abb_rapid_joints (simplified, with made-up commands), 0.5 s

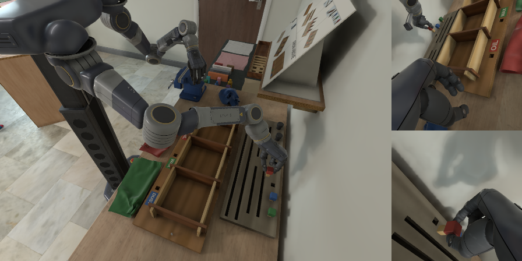R joints 32 76 -96 49 38 -60 49, 690 -367 100, -6 -34 -94, 94 -32 6, 7, tips 15 32 124, 15 63 125, 7 45 63, -10 42 56, -22 42 51. L joints 46 40 -56 109 66 -93 -31, 425 103 183, 1 -5 -100, -35 94 -5, 22, tips 16 -28 125, 24 -65 125, 7 -65 125, -10 -40 66, -21 -39 59. Torso joints 693. Base. Camera 390 -731 720, 4 68 -74, 100 -4 1
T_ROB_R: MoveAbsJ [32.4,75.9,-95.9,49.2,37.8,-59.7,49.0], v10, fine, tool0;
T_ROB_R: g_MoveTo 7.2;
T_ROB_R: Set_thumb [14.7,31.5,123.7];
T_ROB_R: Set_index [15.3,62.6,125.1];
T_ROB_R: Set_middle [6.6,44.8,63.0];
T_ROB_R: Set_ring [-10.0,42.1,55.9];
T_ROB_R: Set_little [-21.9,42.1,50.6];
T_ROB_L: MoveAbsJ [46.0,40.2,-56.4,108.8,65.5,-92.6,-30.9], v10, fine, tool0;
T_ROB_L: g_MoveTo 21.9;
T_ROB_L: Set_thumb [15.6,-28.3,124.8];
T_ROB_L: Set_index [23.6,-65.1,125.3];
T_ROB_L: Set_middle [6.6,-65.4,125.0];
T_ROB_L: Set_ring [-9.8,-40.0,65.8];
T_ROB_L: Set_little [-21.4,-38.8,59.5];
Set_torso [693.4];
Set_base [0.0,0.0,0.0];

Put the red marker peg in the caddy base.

T_ROB_R: MoveAbsJ [42.5,78.6,-97.8,75.5,36.6,-66.8,51.0], v300, fine, tool0;
T_ROB_R: g_MoveTo 0.0;
T_ROB_R: Set_thumb [16.7,50.1,117.1];
T_ROB_R: Set_index [18.3,44.5,118.4];
T_ROB_R: Set_middle [6.5,44.4,63.1];
T_ROB_R: Set_ring [-10.4,41.6,56.6];
T_ROB_R: Set_little [-21.5,42.1,50.5];
T_ROB_L: MoveAbsJ [45.8,40.5,-56.2,108.8,65.7,-92.6,-30.7], v10, fine, tool0;
T_ROB_L: g_MoveTo 22.0;
T_ROB_L: Set_thumb [15.5,-28.2,124.8];
T_ROB_L: Set_index [23.5,-65.0,125.3];
T_ROB_L: Set_middle [7.0,-65.3,124.9];
T_ROB_L: Set_little [-21.2,-38.8,59.5];
Set_torso [691.7];
